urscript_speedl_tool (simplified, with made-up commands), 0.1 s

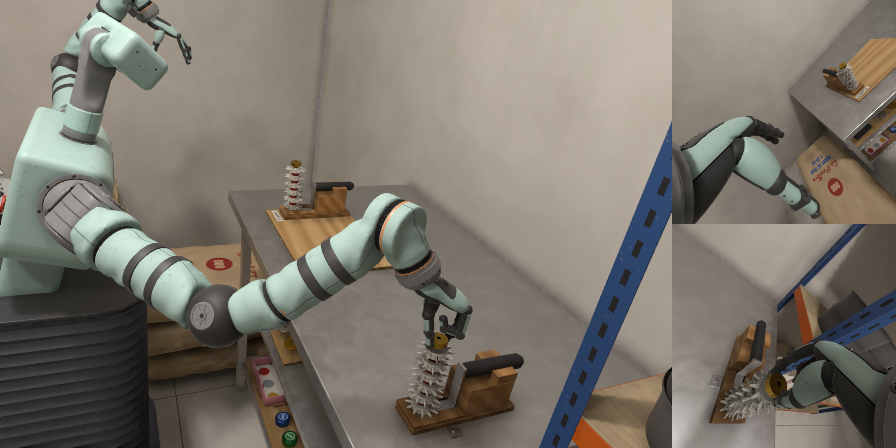R 208 458 605, 0 100 0, 99 0 -15, 5, tips 1 27 105, 24 52 105, 5 38 59. L -444 245 1481, 0 100 0, -92 0 -38, 81, tips 13 10 103, 18 -89 104, 3 -89 105. Base. Camera 619, 5 43 90, 99 -11 0

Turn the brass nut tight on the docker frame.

right: speedl(in_tool([0.000, 0.000, 0.000, 0.00, 0.00, 0.00]), a=5)
right: rq_move(255)
right: set_thumb([0.013, 0.003, -0.005])
right: set_index([-0.013, 0.003, 0.001])
right: set_middle([0.000, 0.000, 0.000])
left: speedl(in_tool([0.000, 0.000, 0.000, 0.00, 0.00, 0.00]), a=5)
left: rq_move(0)
left: set_thumb([0.000, 0.000, 0.000])
left: set_index([0.000, 0.000, 0.000])
left: set_middle([0.000, 0.000, 0.000])
set_base([0.000, 0.000, 0.00])
